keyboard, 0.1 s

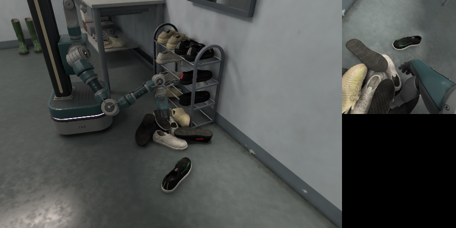R -13 831 1221, 8 92 38, 19 36 -91, 91, tips 9 -7 124, 21 100 126, 4 97 125, -13 98 122, -28 97 106. Base. Camera 1057, 1 57 82, 100 -2 0

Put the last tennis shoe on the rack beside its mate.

> a1 f7 s12 k1 e6 j1 x1
